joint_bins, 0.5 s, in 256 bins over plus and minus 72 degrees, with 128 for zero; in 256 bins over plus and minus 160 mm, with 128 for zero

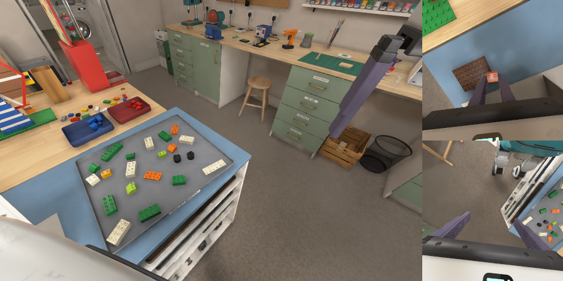R joints 109 36 -73 97 -69 115 -111, 410 -163 1188, 0 0 -100, 0 100 0, 128. L joints 71 126 -113 70 -63 59 -16, -14 752 864, 1 1 -100, 76 -65 0, 30. Torso joints 396. Base. Head 20 45. Camera 146 28 1367, 66 24 -71, 34 -94 0

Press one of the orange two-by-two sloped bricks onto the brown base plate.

128 128 128 128 128 128 128 255 147 126 110 93 136 137 123 0 128 128 128 128 128 128
